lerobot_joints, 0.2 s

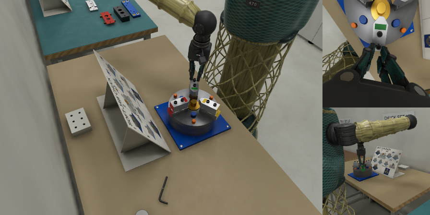R joints 99 40 67 134 83 73 74, 496 -70 168, 1 0 -100, 34 -94 0, 17. Torso joints 795. Base. Camera 1197 246 832, -53 -37 -76, -58 81 1
{"j1.pos": 98.8, "j2.pos": 39.8, "j3.pos": 67.4, "j4.pos": 133.9, "j5.pos": 82.6, "j6.pos": 73.2, "j7.pos": 74.1, "grip.pos": 15, "t1.pos": 795.0, "forward.pos": 0.0, "left.pos": 0.0, "turn_left.pos": 0.0}

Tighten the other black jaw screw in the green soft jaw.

{"j1.pos": 100.2, "j2.pos": 40.4, "j3.pos": 66.0, "j4.pos": 133.7, "j5.pos": 83.1, "j6.pos": 71.9, "j7.pos": 48.5, "grip.pos": 15, "t1.pos": 794.3, "forward.pos": -0.1, "left.pos": 0.0, "turn_left.pos": 0.0}
